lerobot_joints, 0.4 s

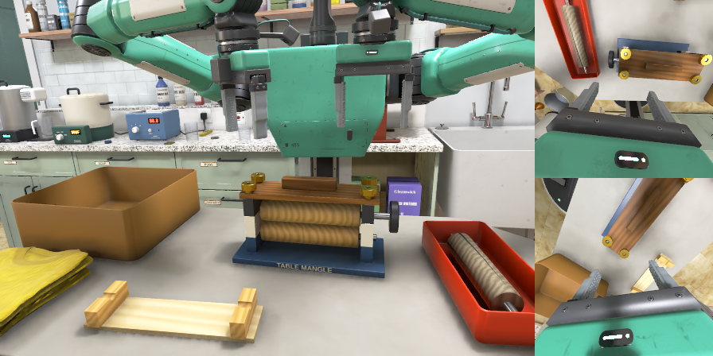R joints 117 33 -99 102 -67 91 116, 542 -117 242, -1 1 -100, 75 66 0, 90. L joints 104 31 -82 107 -73 101 -115, 511 93 244, -1 0 -100, -21 -98 0, 90. Torso joints 606. Base. Camera 1138 32 334, -94 -18 -29, -17 98 -5
{"right_j1.pos": 116.7, "right_j2.pos": 33.2, "right_j3.pos": -99.3, "right_j4.pos": 102.2, "right_j5.pos": -66.6, "right_j6.pos": 90.7, "right_j7.pos": 115.7, "right_grip.pos": 82, "left_j1.pos": 104.4, "left_j2.pos": 31.5, "left_j3.pos": -81.8, "left_j4.pos": 106.5, "left_j5.pos": -73.4, "left_j6.pos": 101.3, "left_j7.pos": -114.6, "left_grip.pos": 82, "t1.pos": 606.1, "forward.pos": 0.0, "left.pos": 0.0, "turn_left.pos": 0.0}

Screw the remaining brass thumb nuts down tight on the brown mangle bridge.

{"done": true}
